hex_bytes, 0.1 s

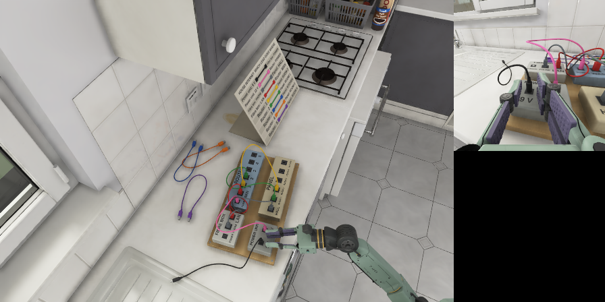R 88 1113 476, -98 20 10, 10 3 99, 26. Base. Camera 1197, -5 79 61, 100 6 0

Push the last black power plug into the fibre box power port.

8457B17D277D77E8F2C8B800800800
